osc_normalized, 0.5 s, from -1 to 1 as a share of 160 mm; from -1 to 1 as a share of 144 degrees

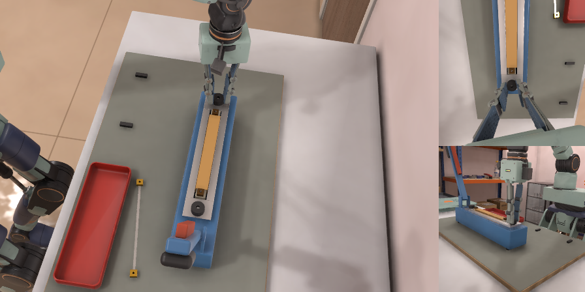R 593 151 126, 0 -1 -100, -97 -25 0, 23. Base. Camera 635 -595 988, -2 58 -82, 99 14 7

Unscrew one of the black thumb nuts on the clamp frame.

[0.006, 0.002, 0.004, 0.001, 0.001, 0.245, 0.44, 0.000, 0.000, 0.000]
